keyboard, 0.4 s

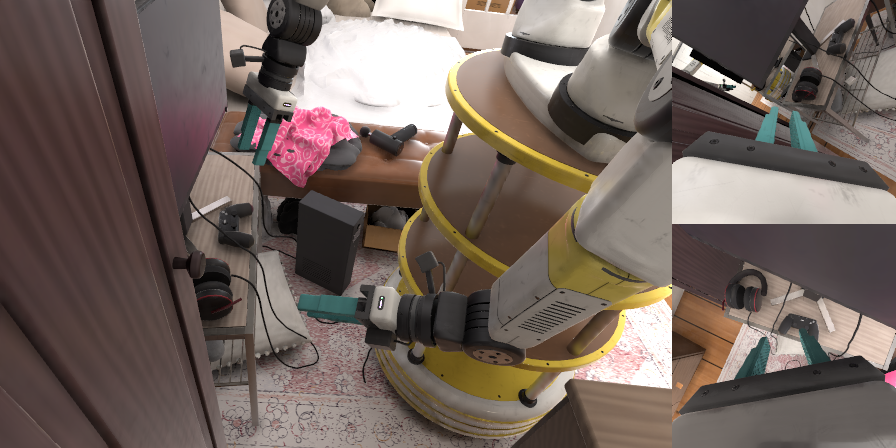R -123 476 716, -29 94 -19, -60 -3 80, 51. L 17 517 373, -86 38 33, 47 84 26, 22. Camera 734, 7 68 73, 99 -10 0

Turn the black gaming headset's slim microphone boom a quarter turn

R> a15 f57 s58 i5 e5 j9 L> a35 f47 w38 k15 e12
